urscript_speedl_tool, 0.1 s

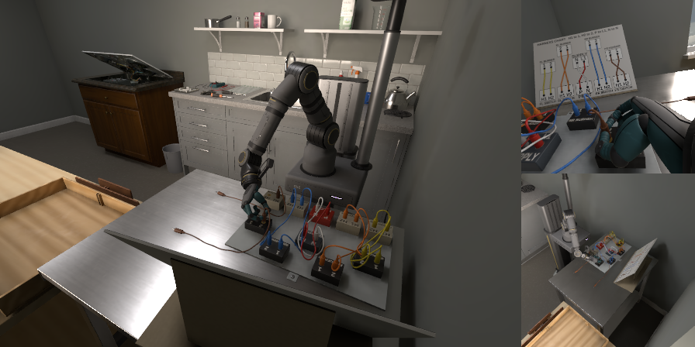R 18 477 585, 61 56 -56, -68 0 -74, 2, tips 15 28 90, 16 48 92, 5 36 55. Base. Camera 621, 1 49 87, 100 -1 0

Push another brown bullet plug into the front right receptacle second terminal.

speedl(in_tool([0.000, 0.000, 0.000, 0.00, 0.00, 0.00]), a=5)
rq_move(255)
set_thumb([0.009, 0.047, -0.034])
set_index([0.012, -0.049, -0.042])
set_middle([0.000, 0.010, -0.005])
set_base([0.000, 0.000, 0.00])
